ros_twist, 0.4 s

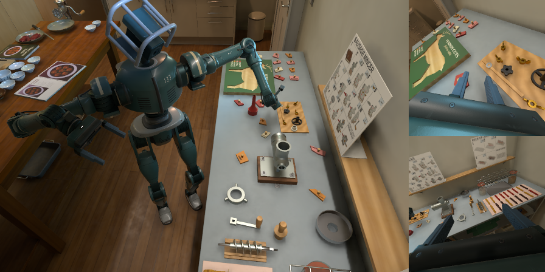R 431 -240 499, 66 64 -40, 70 -72 0, 110. L 121 685 113, -52 61 -60, 84 22 -50, 37. Base. Camera 1068 -178 1118, -63 26 -73, 43 90 -5

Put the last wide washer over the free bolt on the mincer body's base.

right_twist: {linear: {x: 0.000, y: 0.000, z: 0.000}, angular: {x: 0.00, y: 0.00, z: 0.00}}
right_gripper: {position: 0.110}
left_twist: {linear: {x: -0.036, y: 0.137, z: -0.052}, angular: {x: 0.53, y: -0.60, z: 0.65}}
left_gripper: {position: 0.037}
cmd_vel: {linear: {x: 0.000, y: 0.000}, angular: {z: 0.000}}
